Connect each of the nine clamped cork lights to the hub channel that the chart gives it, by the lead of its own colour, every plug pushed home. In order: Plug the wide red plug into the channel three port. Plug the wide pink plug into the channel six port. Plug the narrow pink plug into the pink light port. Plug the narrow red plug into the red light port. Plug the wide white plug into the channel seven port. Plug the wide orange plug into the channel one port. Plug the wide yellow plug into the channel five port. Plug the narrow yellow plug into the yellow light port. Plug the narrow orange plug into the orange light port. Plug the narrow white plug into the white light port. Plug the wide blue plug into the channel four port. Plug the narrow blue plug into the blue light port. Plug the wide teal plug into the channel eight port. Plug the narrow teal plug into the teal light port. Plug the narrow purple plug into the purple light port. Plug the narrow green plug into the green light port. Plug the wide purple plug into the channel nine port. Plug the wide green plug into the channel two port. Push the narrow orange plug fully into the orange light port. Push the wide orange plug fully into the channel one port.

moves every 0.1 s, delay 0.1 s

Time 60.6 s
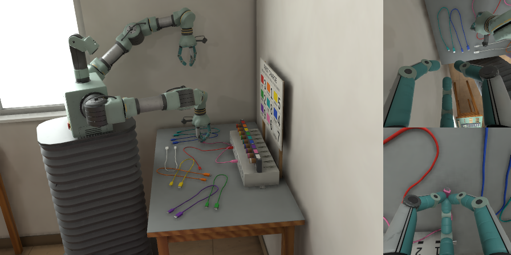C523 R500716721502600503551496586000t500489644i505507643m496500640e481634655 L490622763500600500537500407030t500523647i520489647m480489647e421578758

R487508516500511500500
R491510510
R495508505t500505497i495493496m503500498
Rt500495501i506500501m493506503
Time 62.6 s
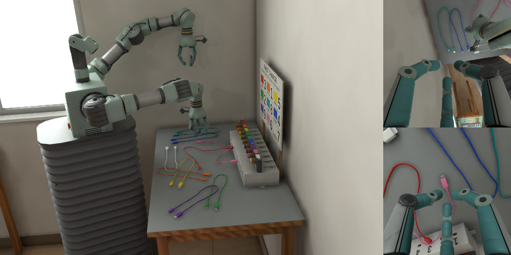C523 R498706725503600502590496544018t500482645i514508645m485509645e479623659 L490622763500600500537500407030t500523647i520489647m480489647e421578758

R499503492500549500500
R499509493500543500500
R498515495500532500500m499500500
R498516497500522500500e501518501
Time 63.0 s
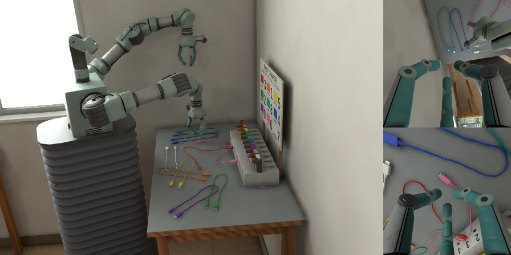C523 R498708723503600500600497493023t500480647i517510646m483510646e478621660 L490622763500600500537500407030t500523647i520489647m480489647e421578758

R498512498e502519499
Re502515498
hold
hold
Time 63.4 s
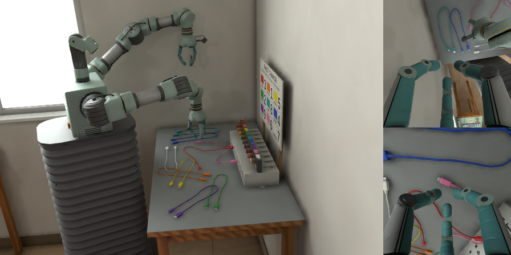C523 R498712723503600500598497479024t500480647i517510646m483510646e478624660 L490622763500600500537500407030t500523647i520489647m480489647e420578758

hold
R497506503500496500500
R496512508500492500500
R495517510500492500500
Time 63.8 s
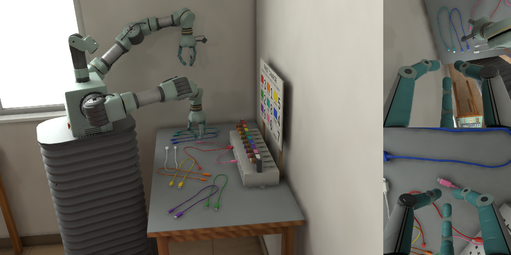C523 R497713723503600500598497482024t500480647i517510646m483510646e478626661 L490622763500600500537500407030t500523647i520489647m480489647e420578758

R496516508
R497515504
R498513501
R498512499
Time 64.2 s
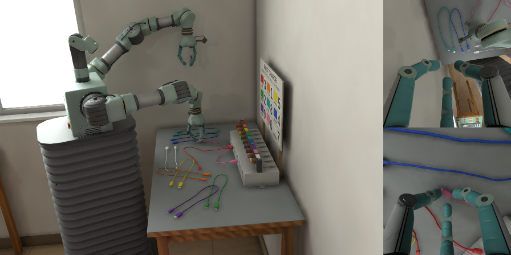C523 R496719726503600500599497486024t500480647i517510646m483510646e477631663 L490622763500600500537500407030t500523647i520489647m480489647e420578758

R499510499
R499507499
hold
hold
